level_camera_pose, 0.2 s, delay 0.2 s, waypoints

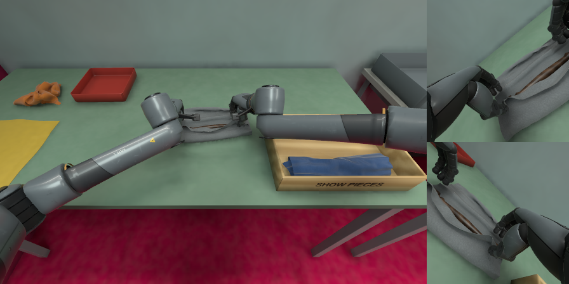R 87 486 543, -5 98 17, -30 -18 94, 30, tips 16 23 124, 26 70 125, 6 70 125, -15 70 121. L -122 487 520, 0 98 17, 6 17 -98, 31, tips 17 -23 123, 26 -70 125, 6 -70 125, -15 -70 121. Base. Head 0 49. Camera 534, 0 75 66, 100 0 0
R522621386495598517470482594030t500500500i500500500m500500500r500500500 L469622380500598517506517402031t500500500i500500500m500500500r500500500 B500500500 E500500

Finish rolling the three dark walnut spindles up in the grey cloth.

R522621388493598520471479593030i500500501 L468622382500598521507521402031m500501500 B500500501
